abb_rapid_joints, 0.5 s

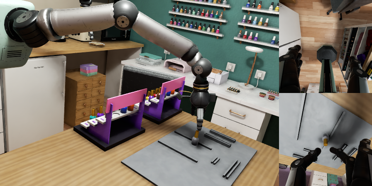R joints -50 124 -8 53 -37 43 68, 464 -802 965, 8 -16 -98, 89 47 -1, 23, tips 0 -21 145, 23 95 135, 0 19 147, -23 102 129. L joints 135 7 -127 78 -71 49 -116, 585 79 1158, 0 0 -100, 0 -100 0, 126, tips 0 76 145, 23 -74 147, 0 -74 147, -23 -74 147. Torso joints 732. Base. Camera -437 -1116 1397, 77 54 -34, 61 -78 14
T_ROB_R: MoveAbsJ [-50.2,124.4,-8.3,53.1,-36.7,42.7,68.4], vmax, fine, tool0;
T_ROB_R: g_MoveTo 23.0;
T_ROB_R: Set_thumb [0.0,-21.4,145.1];
T_ROB_R: Set_index [23.0,95.4,135.3];
T_ROB_R: Set_middle [0.0,19.3,146.6];
T_ROB_R: Set_ring [-23.0,102.1,129.3];
T_ROB_L: MoveAbsJ [134.7,7.2,-127.5,77.8,-71.4,49.3,-116.2], vmax, fine, tool0;
T_ROB_L: g_MoveTo 126.1;
T_ROB_L: Set_thumb [0.0,75.7,144.9];
T_ROB_L: Set_index [23.0,-74.0,146.6];
T_ROB_L: Set_middle [0.0,-74.0,146.6];
T_ROB_L: Set_ring [-23.0,-74.0,146.6];
Set_torso [731.7];
Set_base [0.0,0.0,0.0];

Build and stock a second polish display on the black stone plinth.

T_ROB_R: MoveAbsJ [-55.8,123.2,-5.0,52.2,-33.9,40.9,70.4], vmax, fine, tool0;
T_ROB_R: g_MoveTo 23.1;
T_ROB_R: Set_thumb [0.0,-22.2,145.1];
T_ROB_R: Set_index [23.0,99.7,131.2];
T_ROB_R: Set_middle [0.0,20.1,146.6];
T_ROB_R: Set_ring [-23.0,101.4,130.0];
Set_base [0.1,0.0,0.0];
